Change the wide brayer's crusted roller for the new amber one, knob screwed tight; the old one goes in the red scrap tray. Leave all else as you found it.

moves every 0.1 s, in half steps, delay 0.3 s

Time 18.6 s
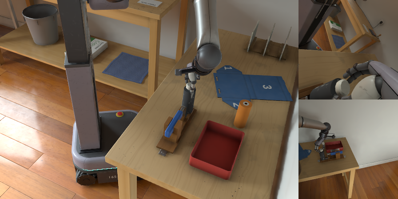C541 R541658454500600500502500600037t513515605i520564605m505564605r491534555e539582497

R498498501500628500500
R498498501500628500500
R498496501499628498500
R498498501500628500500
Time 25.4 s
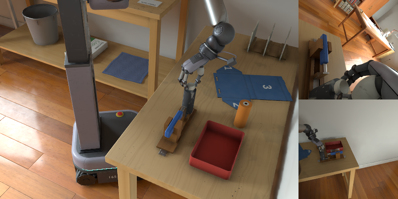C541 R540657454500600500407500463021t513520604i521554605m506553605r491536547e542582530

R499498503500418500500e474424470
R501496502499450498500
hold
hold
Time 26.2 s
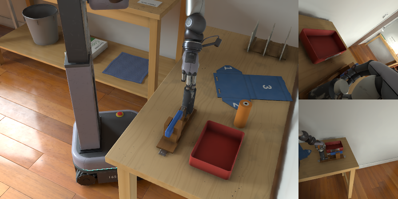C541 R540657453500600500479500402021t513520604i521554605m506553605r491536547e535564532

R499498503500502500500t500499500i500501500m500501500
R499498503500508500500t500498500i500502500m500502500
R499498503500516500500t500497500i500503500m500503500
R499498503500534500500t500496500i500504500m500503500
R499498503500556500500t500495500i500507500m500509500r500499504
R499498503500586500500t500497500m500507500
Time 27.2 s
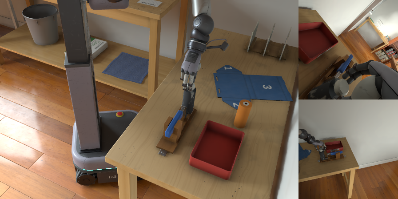C541 R540657454500600500447500415036t512514604i521563605m506563605r491535550e538575538

R496498504500632500500
R496498504500630500500t500501500
R497496504500630500500
R496496502500630500500
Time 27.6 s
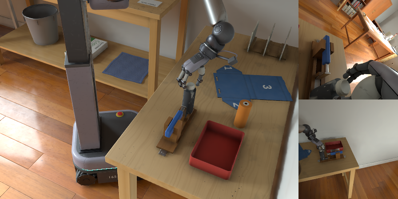C541 R541657454500600500403500478037t512514604i520564605m506564605r491534555e543586528

R498498501502630499500
R498498501502630499500e480474414
R498498501502630499500e474458426
R497496504500630500500
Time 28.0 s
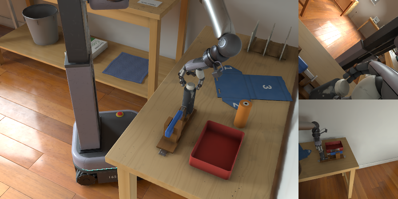C541 R541657454500600499417500556037t512515604i520564605m506564605r491534555e544588510

R499498503500630500500
R499498503500630500500
R498498501500630500500
R498498501499630498500
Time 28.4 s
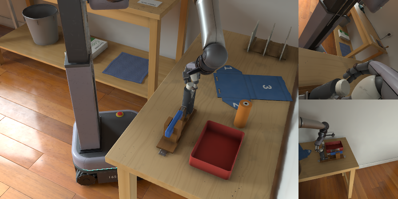C541 R541657454500600500483500599037t512515604i520564605m506564605r491534555e540583497

R498498501499630498500
R498496501500630500500
R498496501500630500500
R498498501500630500500
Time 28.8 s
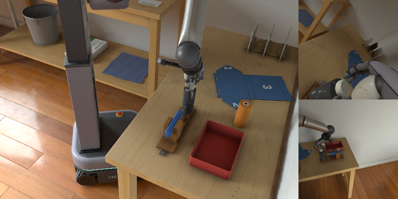C541 R541657454500600500560500580037t512515604i520564605m506564605r491534555e538576496

R498498501499630498500
R499498503499628498500
R498496501499628498500
R498498501500630500500
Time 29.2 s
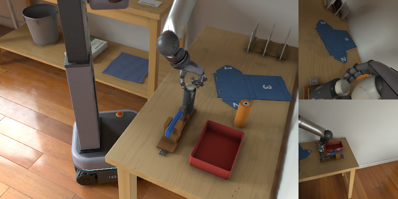C541 R541657453500600500599500510037t512515604i520564605m506564605r491534555e537569503

R498498501500630500500
R498498501500630500500
R498496501498630501500
R498496501498630501500
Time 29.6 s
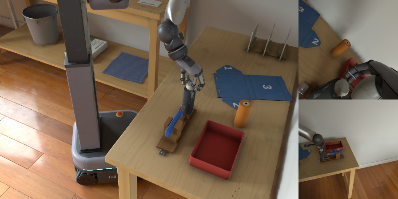C541 R541657453500600500576500435037t512515604i520564605m506564605r491534555e536563518

R497498504498628501500
R496498506500608500500
R496500506500584500500e503504474
R497498504501550502500
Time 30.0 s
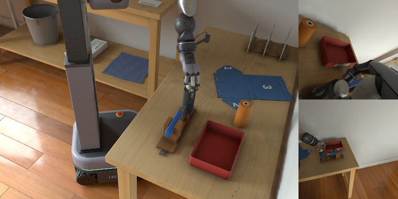C541 R541657453501600500505500400037t512515604i520564605m506564605r491534555e532557524

hold
hold
hold
hold
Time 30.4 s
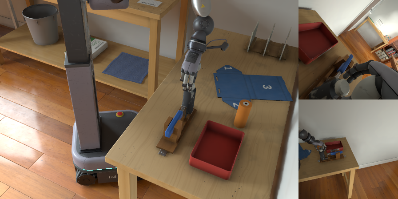C541 R541657454500600500451500413037t512515604i520564605m506564605r491534555e532556520

Rt500505500i500495500m500495500
hold
R498500501500498500500m500495500
Rt500504500i500496500m500495500
Rt500499500i500496500m500495500
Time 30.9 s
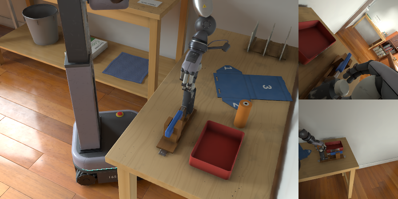C541 R540657454500600500449500414035t512515604i520563605m506563605r491534555e532556520

R498498501500496500500i500496500m500495500
R498498501500490500500t500501500i499500500m499500500
R499498503499480498500t501509498i499498499m499498499r500500499
R500498504499460498500t501516497i499496499m500496498r500500497
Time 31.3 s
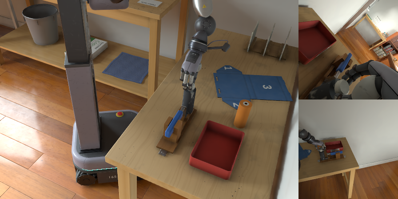C541 R540657454500600500450500414026t513519604i520557605m506557605r491534555e532556520

R499498503498438501500t501516496i500494498m500494497
R498498501498410501500i500493498m500493497
R498498501500388500500t500515496i499492498r500500498
R499498503500376500500r500500498
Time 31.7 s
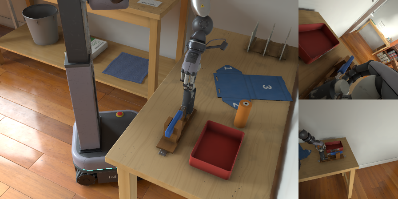C541 R541657454500600500460500408023t513520604i519557605m505556605r491534554e531556521

R499498503500372500500t500517495i499492498m500492497r500500498e527540491
R501498502500370500500t500519495i499490498m500491497r500500498
R501498502500370500500t500520494m500490497r500501498
R501498502502370499500i499490497r500501498e516532414
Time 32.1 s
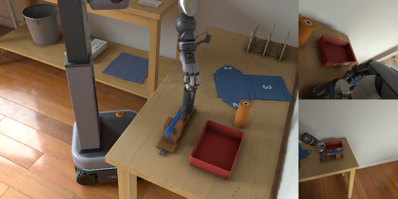C541 R540657453500600500523500403022t514521604i520556605m505556605r491534551e533558525

R499498503502372499500r500501498
R500498504502372499500
R500498504500372500500
R500498504500370500500
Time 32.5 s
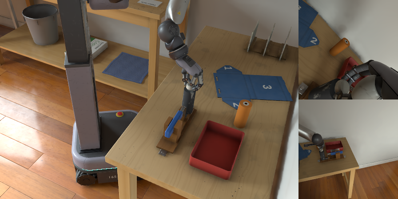C541 R541657453500600500586500449021t513521604i520555605m505555605r491535549e537564515

R499498503500370500500r500501499
R499498503502370499500
R499498503500372500500
R497498504501372502500
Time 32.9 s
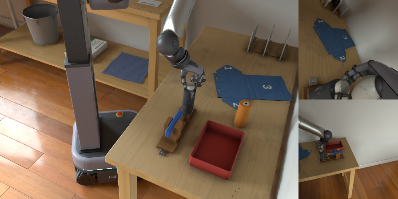C541 R541657453500600500596500527021t513521604i520555605m506555605r491535547e537570502

R497498504501372502500
R499500503501372502500e507524501
R499498503500372500500
R499498503500372500500
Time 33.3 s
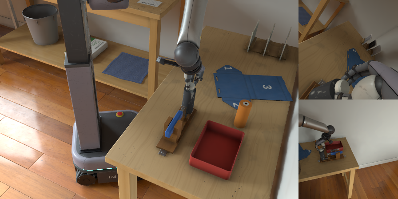C541 R541657454500600500547500588021t513521604i520555605m506555605r491536547e538578496

R499498503500370500500
R499498503500370500500
R499498503500370500500
R499498503500372500500
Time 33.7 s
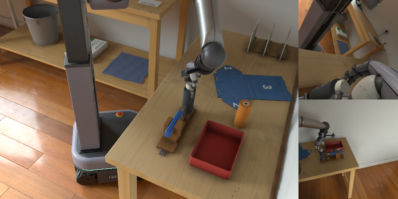C541 R541657454500600500469500595021t513521604i520555605m506555605r491536547e540582498

R499498503500372500500
R499498503500372500500
R499498503500370500500
R499498503498370501500
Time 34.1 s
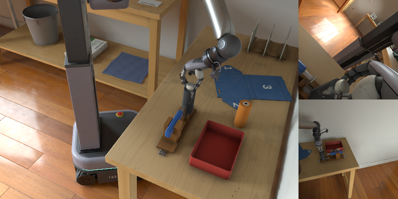C541 R541657454500600500410500543021t513521604i520555605m506555605r491536547e543584511

R498498501498370501500
R498498501500370500500
R498498501500374500500
R496498502499392498500
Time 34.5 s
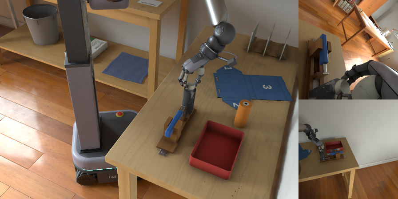C541 R541657454500600500407500465021t513521604i520555605m506555605r491536547e542580528

R496498502497418499500e475434481
R498498501497452499500
hold
R499498503500494500500t499520494i498491498
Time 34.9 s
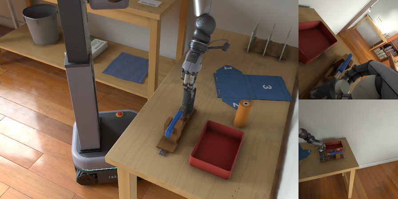C541 R541657454500600501458500409021t513521604i520555605m506555605r491536547e537569534

hold
hold
hold
hold
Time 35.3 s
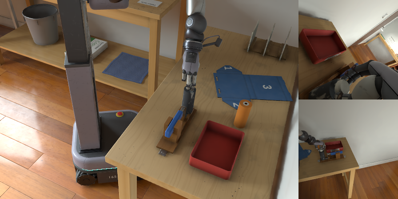C541 R541657453500600499478499402021t513521604i520555605m506555605r491536547e535563532

hold
R497498504
hold
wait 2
Rt501515496i499493498m500492497
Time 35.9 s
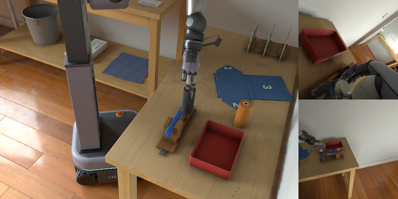C541 R540657454500600500478500402021t512521604i520555605m506556605r491536547e535563532

R499498503500502500500t500505499i500498499m500497499
R499498503500506500500t500499500i500501500m500501500
R500498504500514500500t500498500i500502500m500502500
R500498504500534500500t500497500i500503500m500503500
R499500503500558500500t500496500i500504500m500504500
R501500502499588498500t500495500i500507500m500507500r500499504
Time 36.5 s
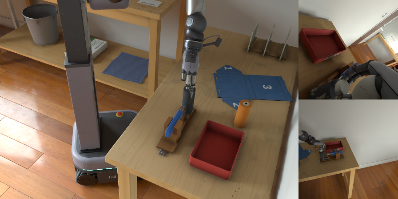C541 R540657454500600500477500403024t512520604i520556605m506557606r491536547e535564533

R501500502499612498500t501497500m500505500
R500498504500626500500t501498500i500503500r500500505
R497498504500630500500r500499505
R497498504500632500500
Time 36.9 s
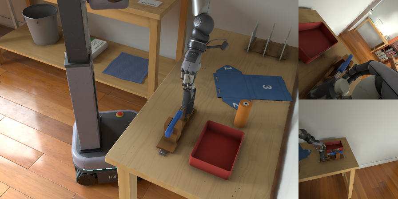C541 R540657454500600500447500415032t511516604i520561605m506562606r491536547e538574537

R496498502500632500500r500499503
R497498504501632502500
R497496504501632502500
R497496504502632499500
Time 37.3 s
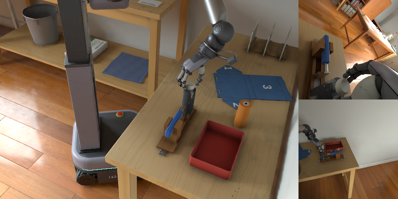C541 R541657454501600499402500479037t512514604i520564605m506565606r491534554e543585528

R498498501501632497500
R498498501499632498500e480474419
R498498501500630500500e475460432
R497498504502630499500
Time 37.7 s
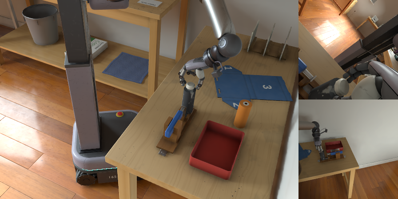C541 R541657454499600499418500557037t512514604i520564605m506565606r491534555e543587510

R499498503502632499500
R499498503500632500500
R498496501500632500500
R498496501500632500500
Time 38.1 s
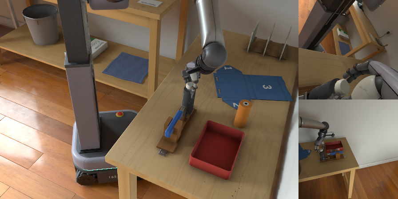C541 R541657454500600500486500599037t512514604i520564605m506565606r491534555e540582497

R498498501500630500500
R498498501499630498500
R498498501499630498500
R498498501499632498500
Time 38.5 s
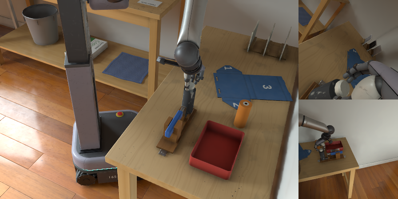C541 R541657454500600500563500577037t512514604i520564605m506565606r491534555e537575496

R498498501500632500500
R499498503500630500500
R498496501500630500500
R498496501499630498500
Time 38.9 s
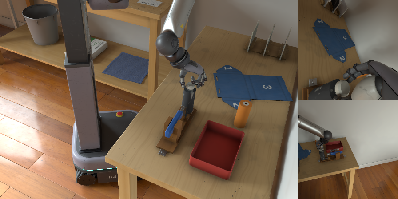C541 R541657454500600500600500506037t512514604i520564605m506565606r491534555e537568504

R498498501499632498500
R498498501499632498500
R498498501498632501500
R498496501498632501500
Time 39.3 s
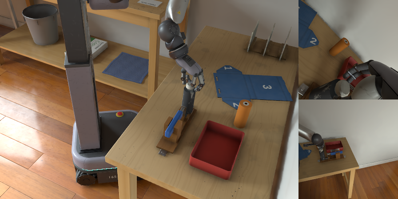C541 R541657454500600501573500431037t512514604i520564605m506565606r491534555e535562519

R497496504500628500500
R496498506500610500500e501498470
R496500506501584502500
R497498504501550502500
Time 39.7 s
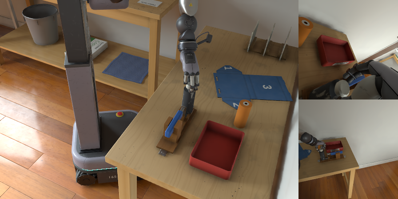C541 R541657453501600499499499400037t512514604i520564605m506565606r491534555e532556524

hold
hold
hold
hold
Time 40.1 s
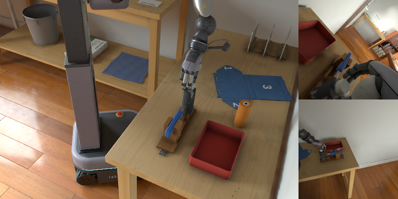C541 R541657454500600500445500416037t512514604i520564605m506565606r491534555e532557520

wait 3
R498500501
hold
hold
R498498501
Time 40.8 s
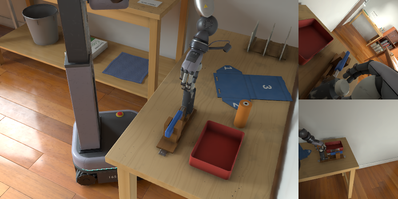C541 R541657454500600500443500418037t512514604i520564605m506565606r491534555e532557519

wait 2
Rt500505500i500495500m500494500
hold
R500496500500498500500t500505500i500494500m500494500
Rt500504500i500494500m500494500
Rt500504500i500494500m500494500
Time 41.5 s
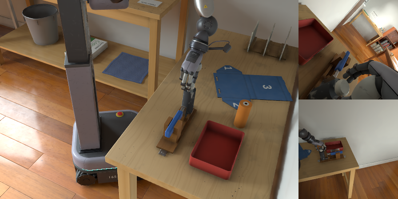C541 R540657454500600500444500417036t512515604i520563605m506564606r491534555e532557519

R498498501500496500500t500499500i500494500m500499499
R499498503500490500500t501504499i499497499m499497498
R499498503500480500500t501513497i499495498m499494497r500500498
R499498503500460500500t502520494i498492497m499491497
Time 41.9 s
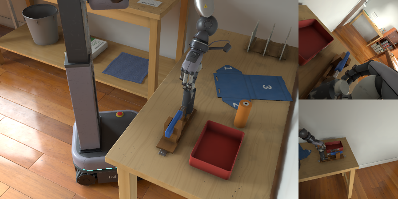C541 R540657454500600500444500417025t512519605i520556606m506557606r491534555e532557519

R498498501500438500500t501516496i499493498m500494498r500500498
R498498501500410500500i499492498m500494498r500500498
R498498501500390500500t500515496r500500498
R499498503500378500500r500500498
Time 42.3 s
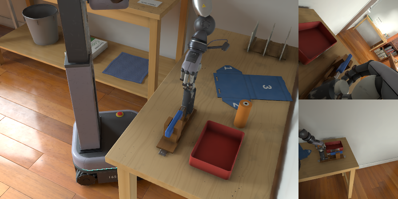C541 R541657453500600500455500411022t513520604i520556605m505555605r491534554e532556520

R499498503500374500500t500517496i499491498m500493498r500500498e524538504
R500498504500372500500t500519494i499490497m500492497r500500498
R500498504502372499500t500521494i498489497m500491497r500501498
R499498503502372499500i498489496r500501498e518532420
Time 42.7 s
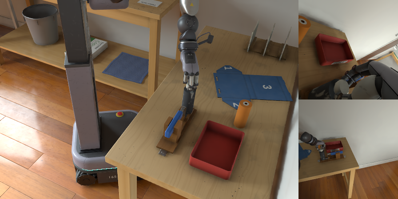C541 R540657453500600500516500401022t513521604i520555605m505555605r491534551e532557524

R499498503502372499500r500501498
R499498503500372500500
R499498503502372499500
R499498503502372499500
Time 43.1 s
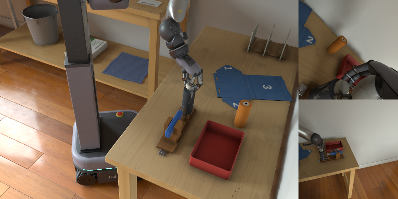C541 R541657453500600500582500442021t512521604i520555605m505555605r491535549e536563517

R499498503502374499500
R499498503500374500500
R499498503500374500500
R499498503500372500500
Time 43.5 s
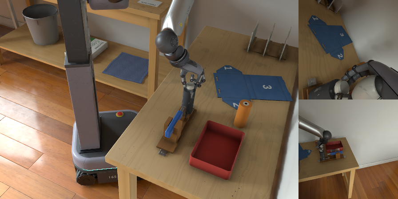C541 R541657453500600500598500519021t512521604i520555605m505555605r491535548e537569502

R499498503500372500500
R499498503500372500500
R499498503501374502500
R499498503501374502500
